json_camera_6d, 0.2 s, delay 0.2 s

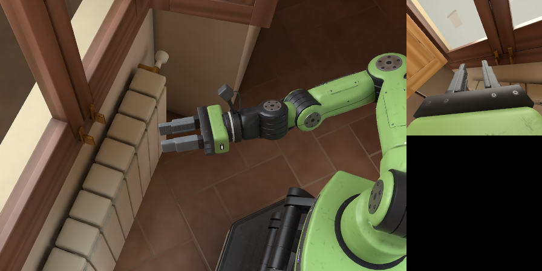R -76 4 1043, -99 16 -5, -15 -75 64, 36. Camera 1826, 7 -41 -91
{"arm": {"position": [-0.076, 0.004, 1.043], "rotation": [-0.071, -0.640, -0.765, -0.154, -0.751, 0.643], "gripper": 0.036}}

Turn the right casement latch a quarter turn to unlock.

{"arm": {"position": [-0.147, -0.016, 1.116], "rotation": [-0.069, -0.549, -0.833, 0.152, -0.831, 0.535], "gripper": 0.036}}
